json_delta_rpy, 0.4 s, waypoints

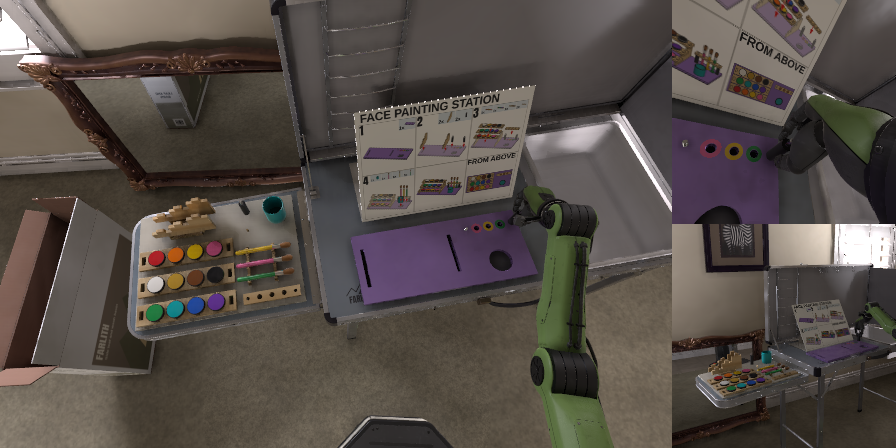R 763 -229 851, 0 0 -100, 99 -16 0, 11, tips 12 29 124, 19 66 125, 6 45 70, -10 42 62. Base. Camera 349 195 1691, 41 4 -91, 4 -100 -2

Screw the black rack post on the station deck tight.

{"arm": {"position": {"x": 0.1, "y": -0.2, "z": 0.3}, "grip": 0.00, "thumb": {"thumb_x": -3.4, "thumb_y": 15.9, "thumb_z": -0.9}, "index": {"index_x": 5.0, "index_y": -14.8, "index_z": -2.9}, "middle": {"middle_x": 0.0, "middle_y": -0.1, "middle_z": -0.8}, "ring": {"ring_x": 0.0, "ring_y": 0.0, "ring_z": 0.1}}}
